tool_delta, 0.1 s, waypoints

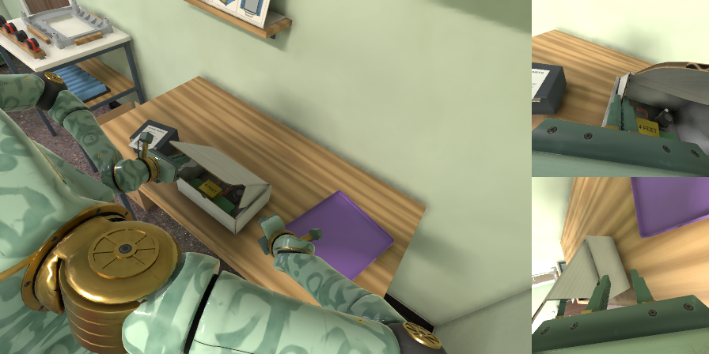R 78 683 388, -18 69 70, 48 69 -55, 36. L -174 644 585, 53 42 74, 83 -6 -56, 2. Base. Camera 779, 8 77 64, 99 -11 0

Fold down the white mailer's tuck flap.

R500497499505491507500 L500500500501501500498 B500500501
